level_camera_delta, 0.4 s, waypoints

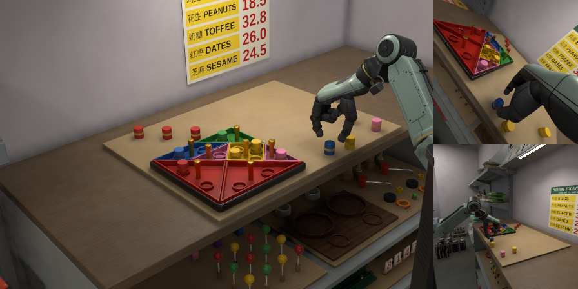R 259 656 1296, -5 100 2, -88 -5 48, 21, tips 19 28 149, 20 84 151, 8 52 89, -13 48 79. Base. Camera 726, -2 46 89, 100 4 0

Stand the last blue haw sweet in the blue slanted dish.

R500505500500500499499t500501500i500498500m500500500r500500500 B500500500
